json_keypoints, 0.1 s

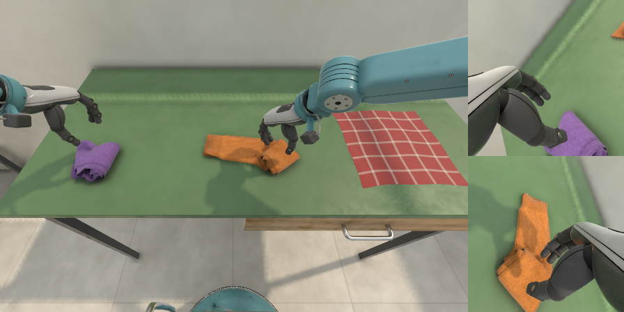R 504 -114 867, -8 -14 -99, 66 73 -15, 46, tips 15 16 125, 21 77 125, 4 77 125. L 499 344 932, 0 -1 -100, -97 25 0, 55, tips 15 -12 125, 21 -82 125, 4 -82 125. Base. Head 0 54. Camera 168 0 1286, 58 0 -81, 0 -100 0
{"right": {"points": [513.1, -97.3, 985.4, 482.2, -138.0, 872.0, 525.9, -89.6, 861.9], "thumb": [15.0, 16.3, 124.6], "index": [21.0, 77.2, 125.0], "middle": [4.3, 77.3, 125.3]}, "left": {"points": [498.8, 345.0, 1052.4, 462.9, 353.8, 932.3, 535.4, 334.8, 932.6], "thumb": [15.2, -11.6, 124.7], "index": [21.1, -81.6, 125.2], "middle": [3.7, -81.6, 125.0]}, "base": [0.0, 0.0, 0.000], "head": [0.000, 0.948]}

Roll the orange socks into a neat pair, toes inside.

{"right": {"points": [476.2, -131.4, 985.4, 460.4, -149.3, 863.3, 508.5, -104.5, 868.2], "thumb": [15.1, 16.2, 123.8], "index": [20.7, 77.8, 124.8], "middle": [4.4, 77.8, 125.0]}, "left": {"points": [498.9, 344.8, 1052.8, 462.9, 353.8, 932.7, 535.5, 334.8, 932.9], "thumb": [15.3, -11.7, 124.7], "index": [21.2, -82.2, 124.8], "middle": [3.7, -81.5, 125.1]}, "base": [0.0, 0.1, 0.000]}
